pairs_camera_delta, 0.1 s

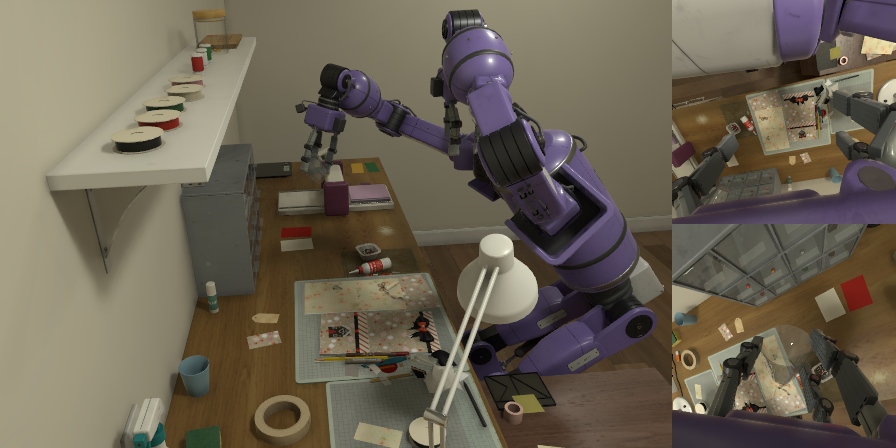R -67 -171 1567, -27 93 27, 51 -10 86, 62. L 272 -179 1228, 5 89 45, 8 44 -89, 128. Camera 869, -3 -89 -45

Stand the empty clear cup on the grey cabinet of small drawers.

R: position x=-32 y=-19 z=-12 rotation rx=+4.1 ry=-5.4 rz=+6.1 grip=-3 | L: position x=+0 y=+0 z=+0
